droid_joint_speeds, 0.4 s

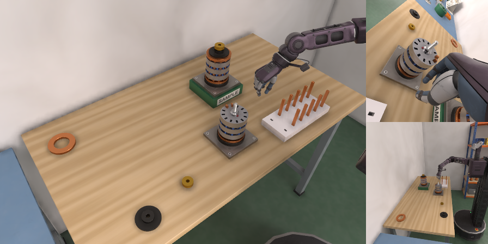R joints 94 39 -107 92 113 -42 -37, 519 -60 171, 2 0 -100, 22 97 1, 9, tips 13 24 105, 13 54 106, 5 37 62, -9 34 55, -18 33 50. Torso joints 715. Base. Camera 19 681 891, 56 -42 -72, -60 -80 0

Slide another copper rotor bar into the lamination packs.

[-0.27, 0.41, 0.16, -0.03, 0.25, -0.38, -0.92, 0.89, 0.000, 0.000, 0.000, 0.000, 0.000, 0.000, 0.000, 0.000, 0.000, 0.000, 0.000, 0.000, 0.000, 0.000, 0.000, 0.012, 0.000, 0.000, 0.000]
